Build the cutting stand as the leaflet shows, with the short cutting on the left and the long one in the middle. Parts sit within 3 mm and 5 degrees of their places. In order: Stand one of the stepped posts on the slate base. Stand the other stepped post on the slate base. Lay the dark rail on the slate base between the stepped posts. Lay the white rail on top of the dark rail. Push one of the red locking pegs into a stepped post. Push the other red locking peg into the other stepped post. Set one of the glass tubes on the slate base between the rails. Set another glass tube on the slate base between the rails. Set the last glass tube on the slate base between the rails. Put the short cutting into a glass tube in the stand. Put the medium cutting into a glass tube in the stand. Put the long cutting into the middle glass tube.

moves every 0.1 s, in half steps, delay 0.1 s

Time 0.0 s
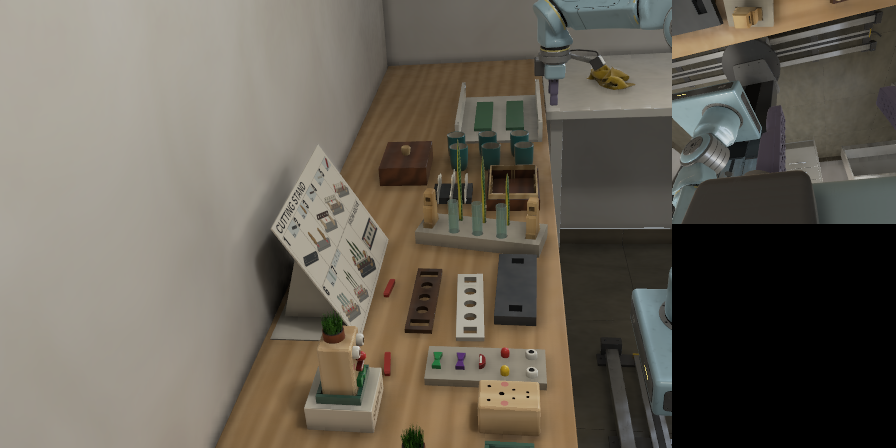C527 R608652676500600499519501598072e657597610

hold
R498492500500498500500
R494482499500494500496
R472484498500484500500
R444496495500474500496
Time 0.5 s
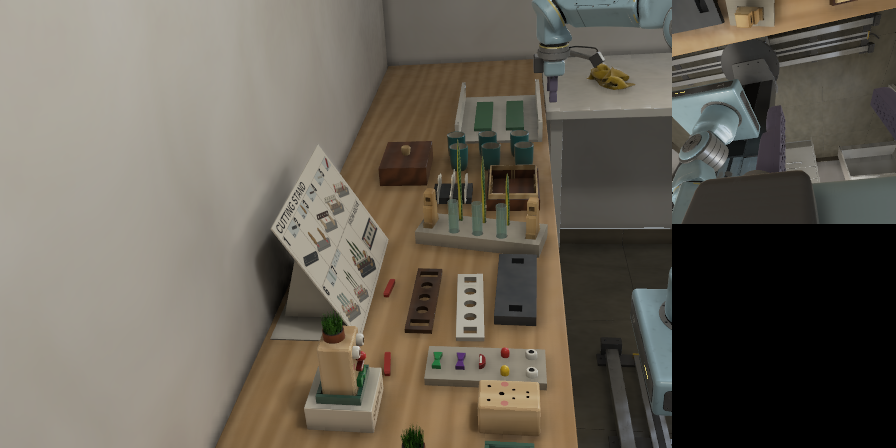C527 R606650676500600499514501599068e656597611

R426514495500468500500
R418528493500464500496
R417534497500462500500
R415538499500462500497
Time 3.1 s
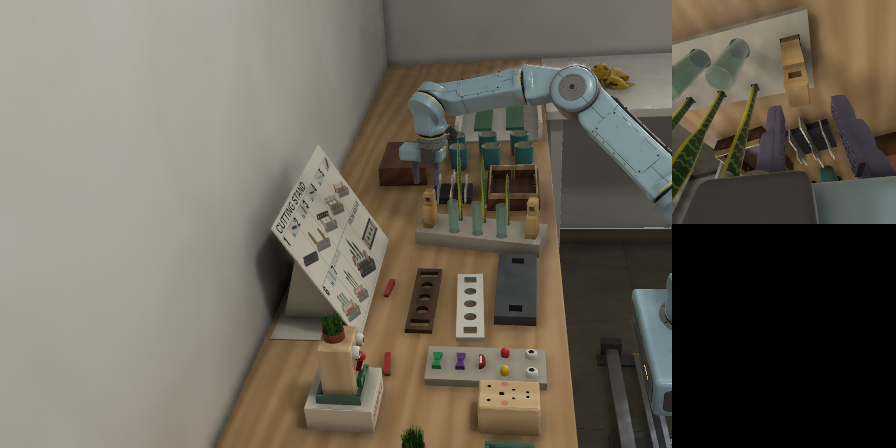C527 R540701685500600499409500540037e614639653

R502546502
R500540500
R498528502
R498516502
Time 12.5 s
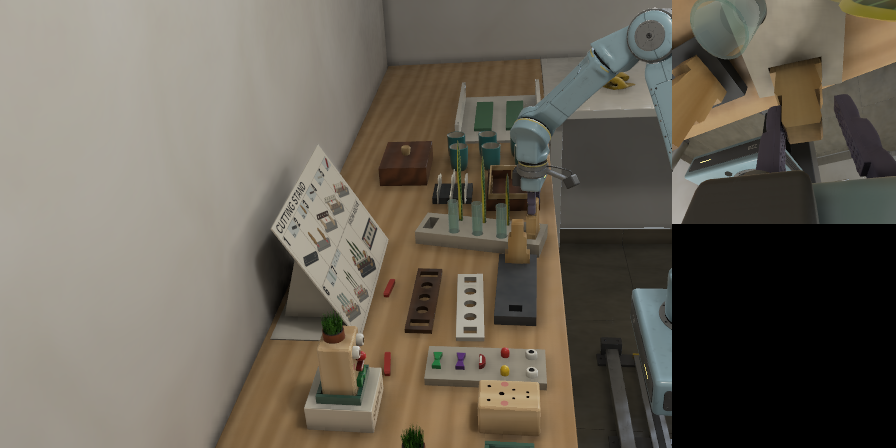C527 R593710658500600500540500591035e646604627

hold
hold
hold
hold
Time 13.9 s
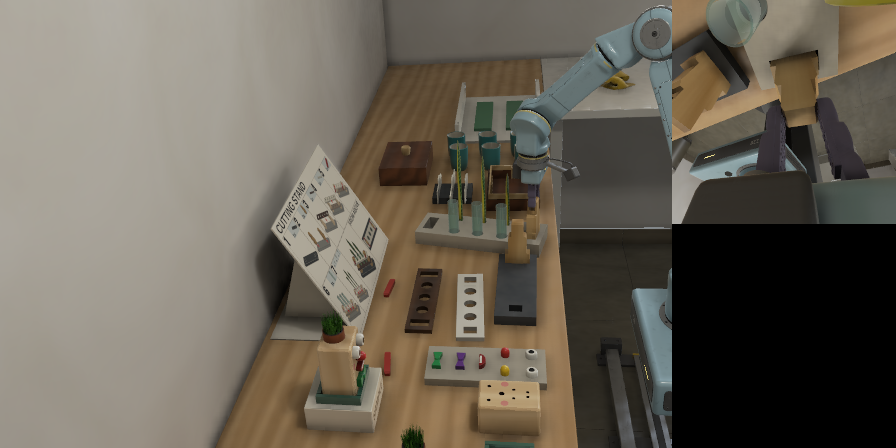C527 R593702657500600500543500590026e648601620

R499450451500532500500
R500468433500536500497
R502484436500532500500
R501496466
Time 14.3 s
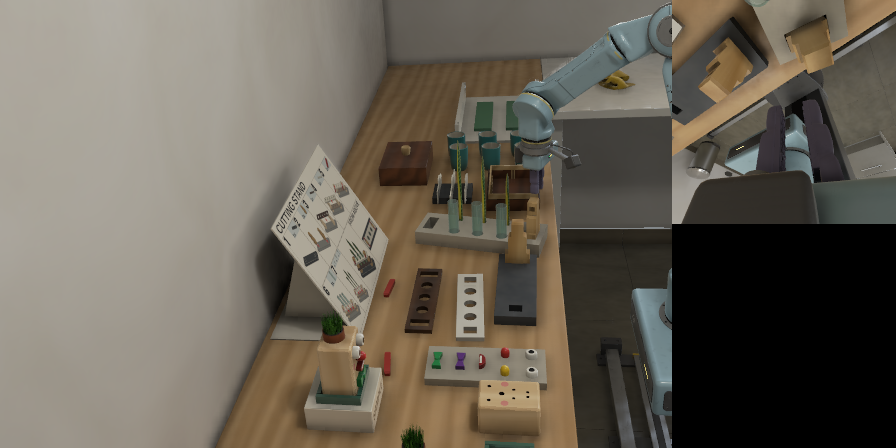C527 R593693646500600501563500578018e650596606

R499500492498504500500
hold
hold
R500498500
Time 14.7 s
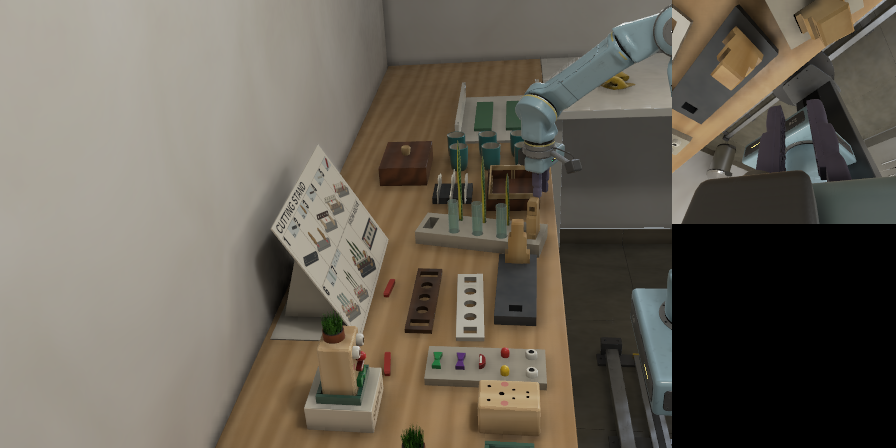C527 R593693644500600500566500575019e650596606

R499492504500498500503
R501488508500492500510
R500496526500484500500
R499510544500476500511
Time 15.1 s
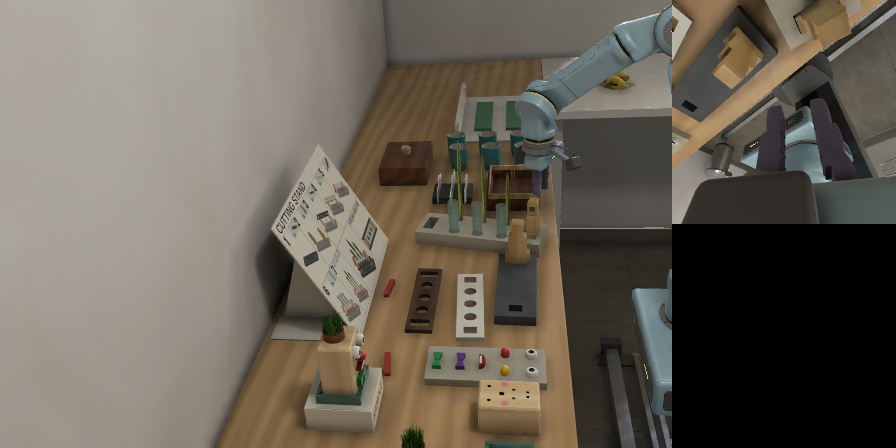C527 R593691645500600500563500578029e650596607

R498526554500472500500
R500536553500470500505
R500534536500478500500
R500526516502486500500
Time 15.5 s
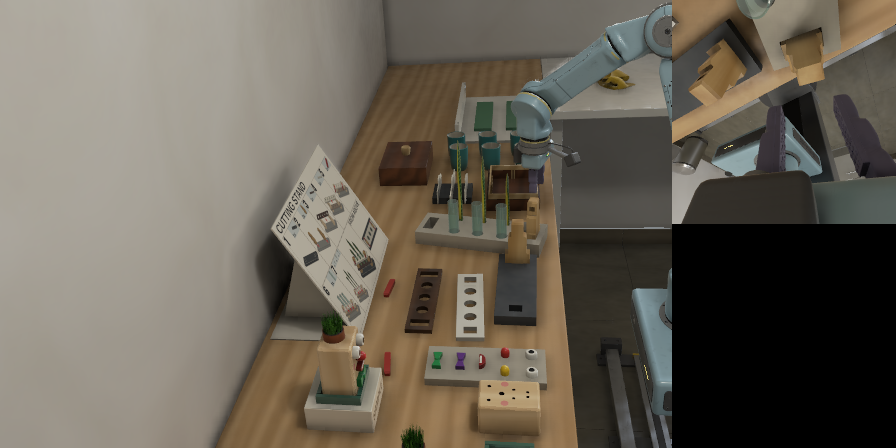C527 R593697656500600499546501589040e648600618

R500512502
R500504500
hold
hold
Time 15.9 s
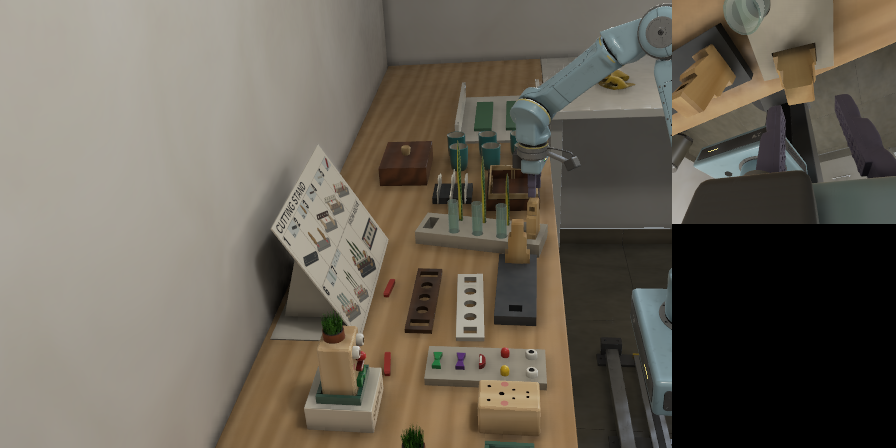C527 R593699657500600500542500591040e648601619

R500514500
R500530500498500500500
R500542500
R500542500
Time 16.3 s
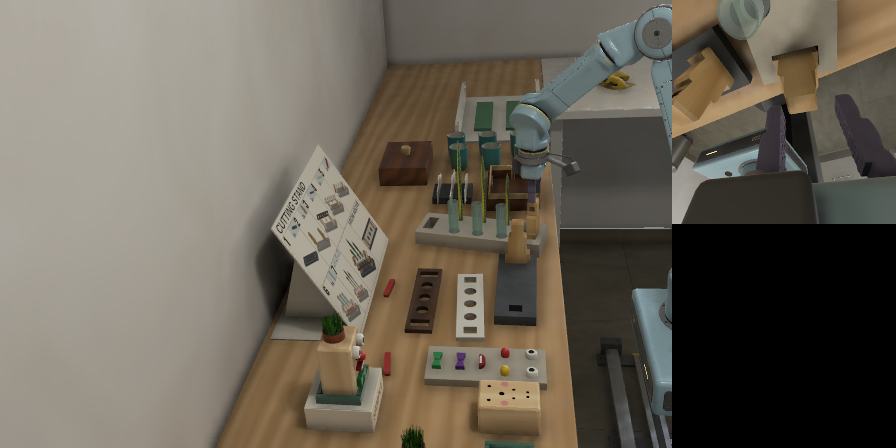C527 R593705657500600499542501591040e646602623

R500534500
R500522502
R502510502
hold
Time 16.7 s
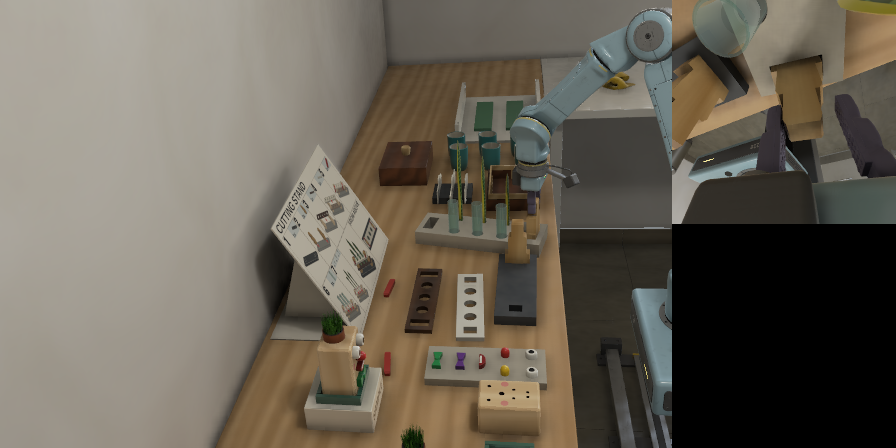C527 R593710657500600499542501591040e645604626

R500500500
R500500500500500500479
hold
hold
hold
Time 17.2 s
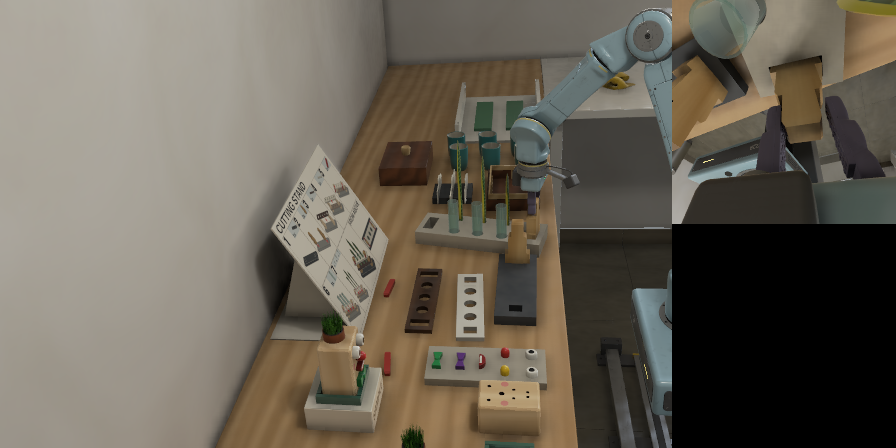C527 R593710657500600499542501591026e645604626

hold
hold
hold
R500500500500500500490
hold
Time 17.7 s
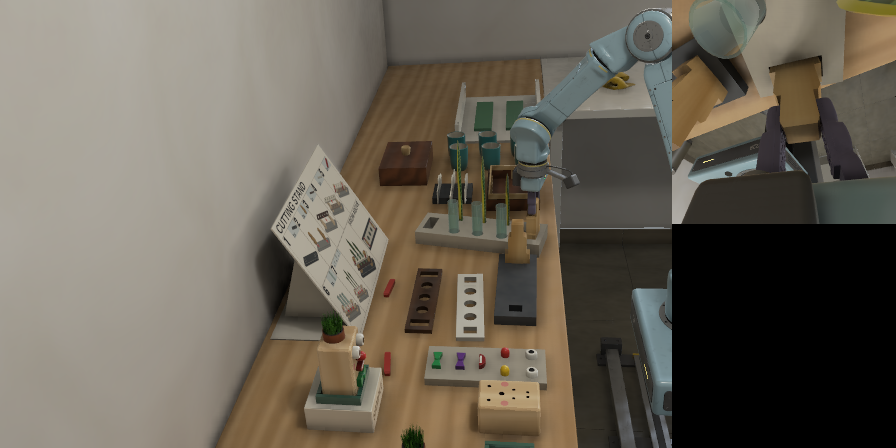C527 R593710657500600499542501591026e645604626

hold
hold
hold
R500486500
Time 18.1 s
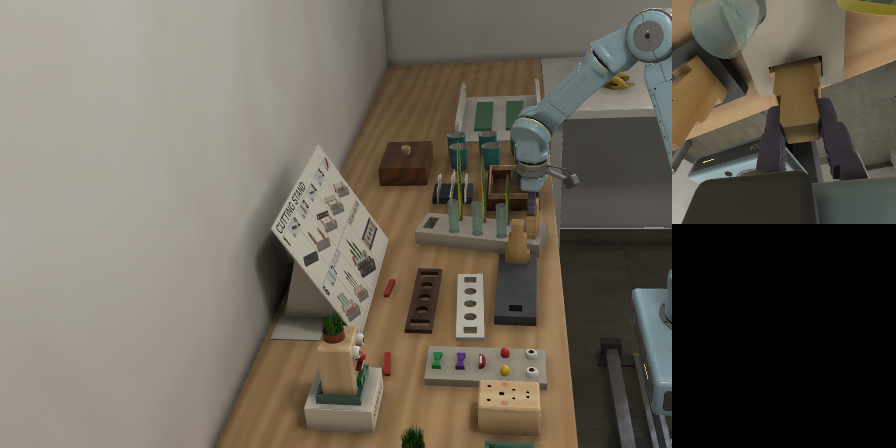C527 R593710657500600499542501591025e645604626

R500468500
R500450498500504500500
R499438494500510500500
R500438474500522500500
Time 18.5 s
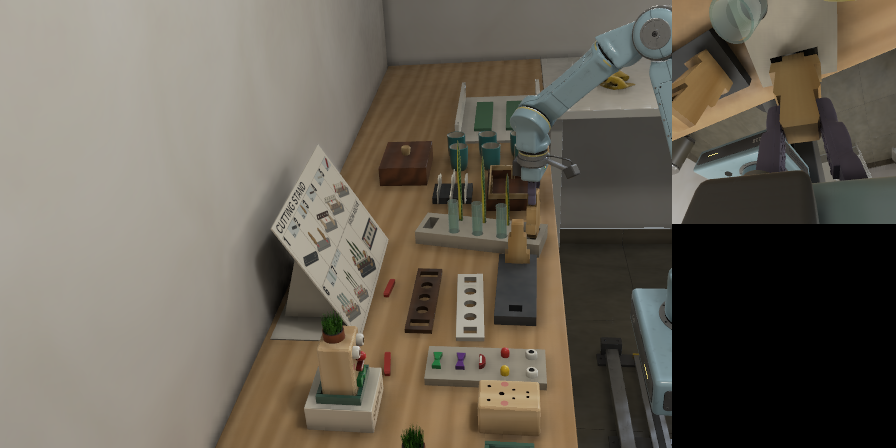C527 R593699656500600500547500588025e647601619

R499448451500532500500
R500466433500536500500
R501482425500538500500
R500496421498538500500
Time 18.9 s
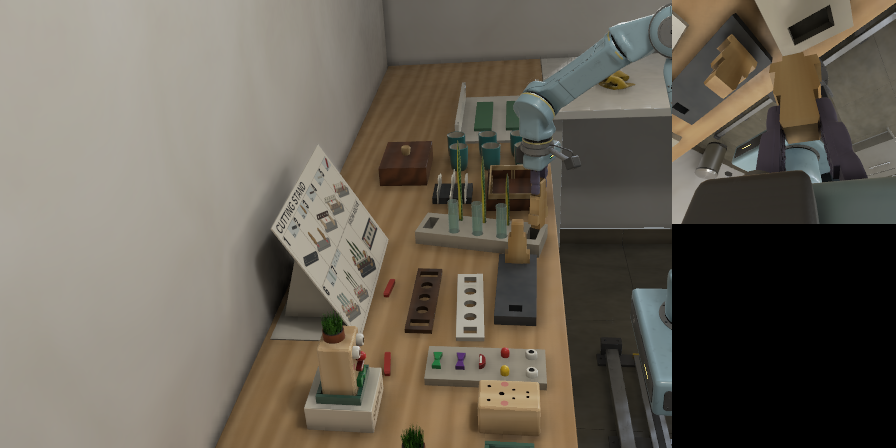C527 R593692644500600500567500574025e649596605

R498502421498536500500
R494504420500538500500
R490506422500538500500
R482506422498536500500
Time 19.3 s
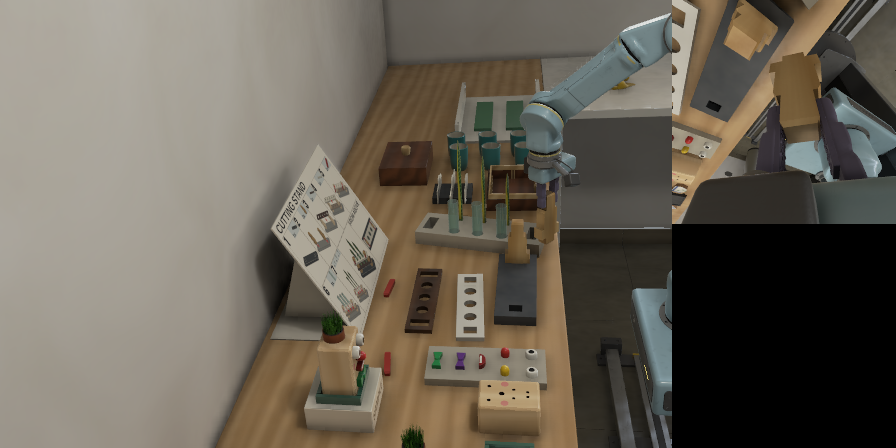C527 R592693627500600500585500552025e650594595

R473506425498536500500
R465504428500538500500
R458506431500538500500
R453506436498538500500
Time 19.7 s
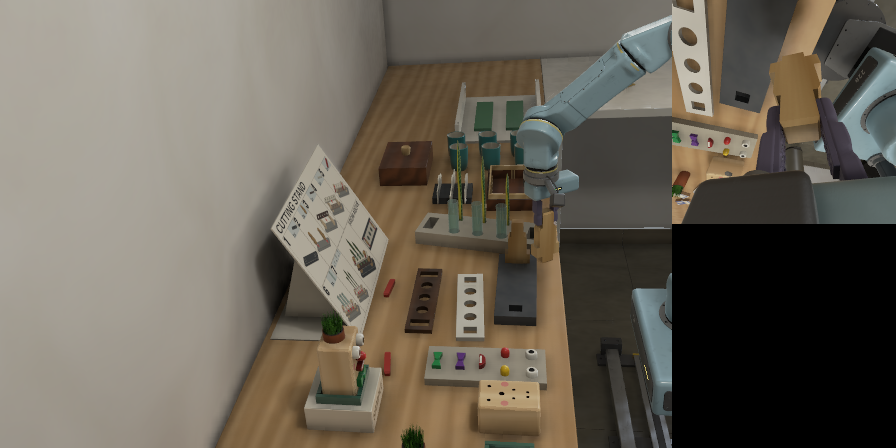C527 R585694611500600500596500526025e648594592

R448506441498538502500e468508525
R446508443500538502500
R446512443500538500500
R446520445500538500500
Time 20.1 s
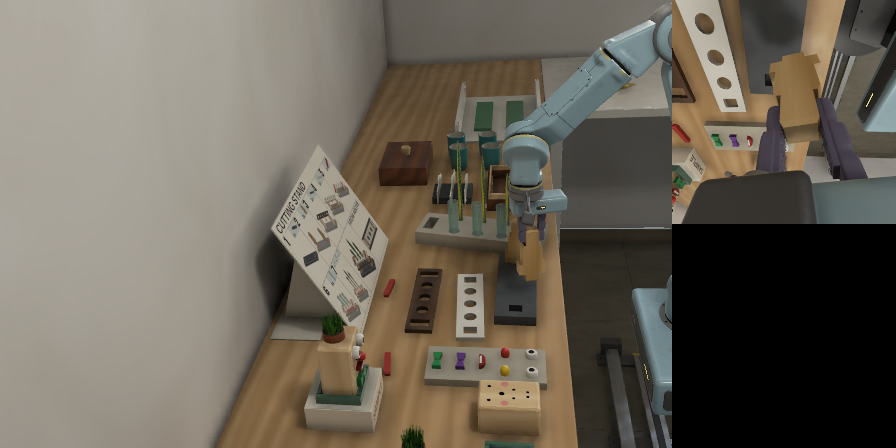C527 R574696598500600500600500498025e639596597

R452528454500536500500
R470530471498526500500
R488528486498516502500
R498518498
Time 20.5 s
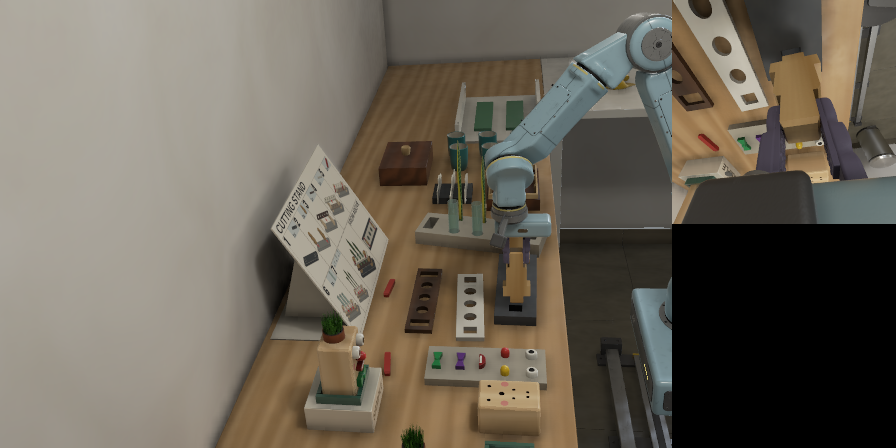C527 R566703591500600499598500478025e629599600

R500506500
hold
hold
R500504500502500498500
R500510502
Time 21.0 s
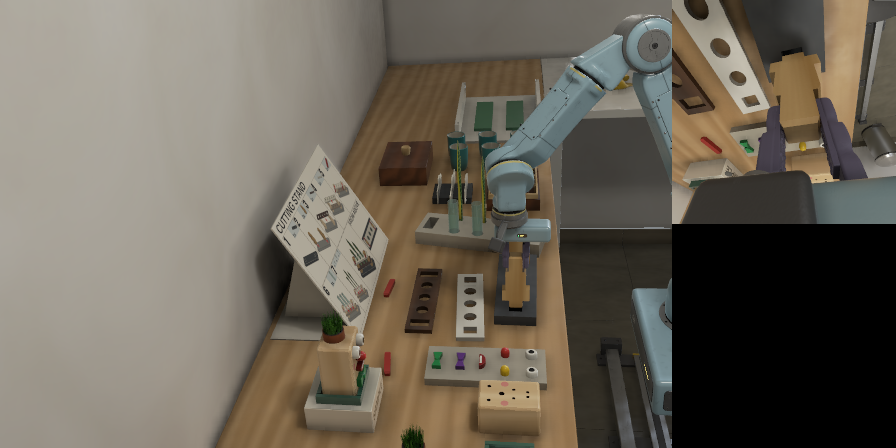C527 R566703591500600499597500478025e628600600

R500514502
R500516502
R500518500
R500518500
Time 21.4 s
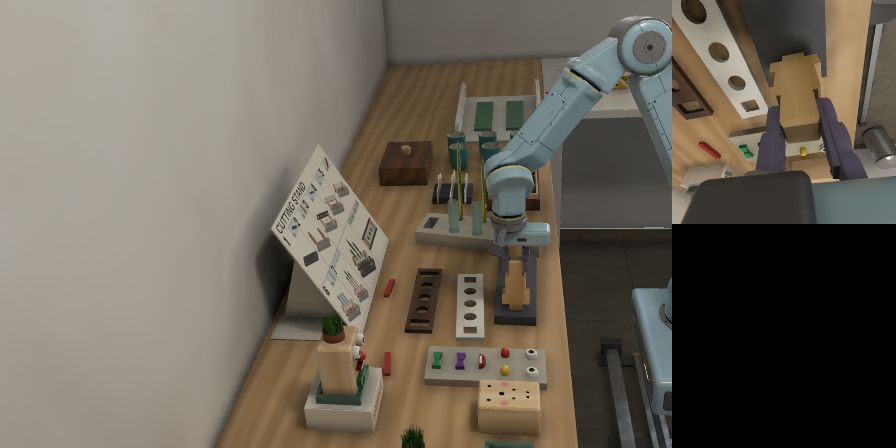C527 R566707591500600500597500478025e626601601

R502516500
R502512500
R500506500
R500502500
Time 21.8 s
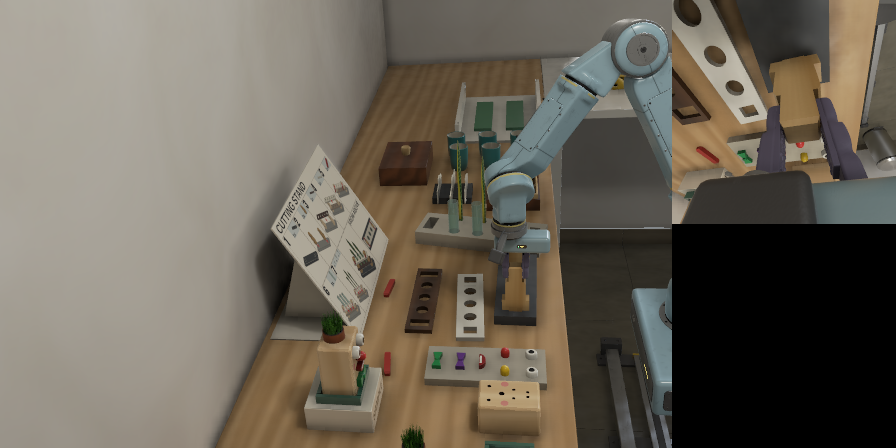C527 R566710591500600500597500478025e624602602

hold
hold
R500500500500500500510
hold
hold
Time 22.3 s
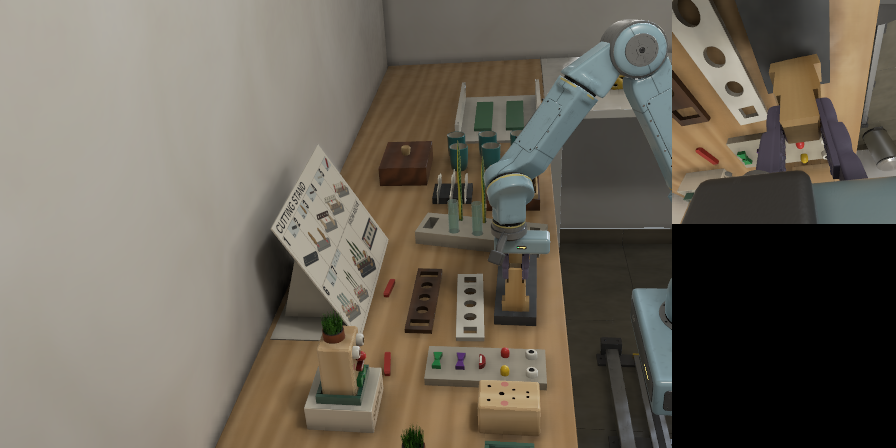C527 R566710591500600500597500478030e624602602

hold
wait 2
R498498502
R498492502
R498472500
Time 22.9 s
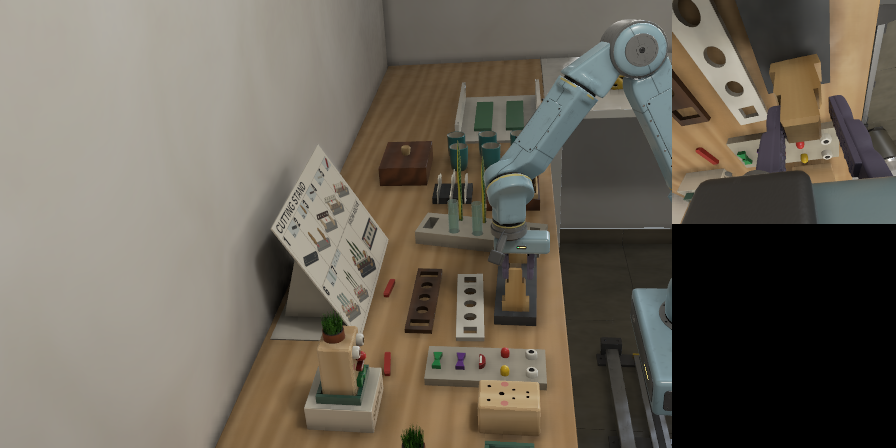C527 R566710591500600500597500478036e624601602

R498452500500500500503
R487446506
R469454515500500500507
R441480527e469518528
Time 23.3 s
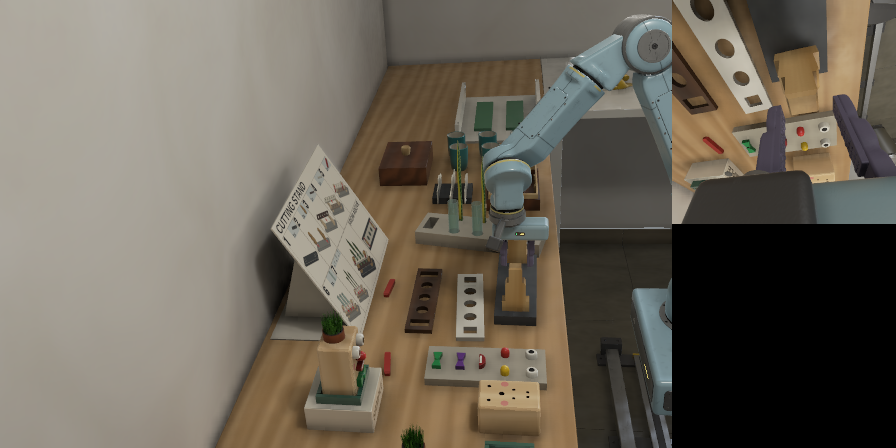C527 R564700592500600500598500478041e629600600

R421506538500500500506e438536545
R410526545e424546547
R410536545502498500506e419552540
R410542543e420558536
